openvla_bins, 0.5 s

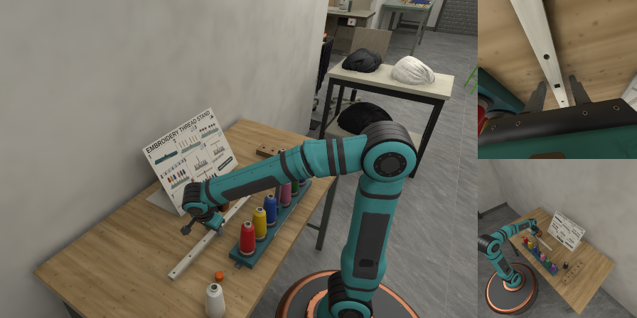R -90 258 1148, 18 61 77, -84 -31 44, 46. Base. Camera 883, 1 -82 -57

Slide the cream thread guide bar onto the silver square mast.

128 128 128 128 128 128 13 128 128 128
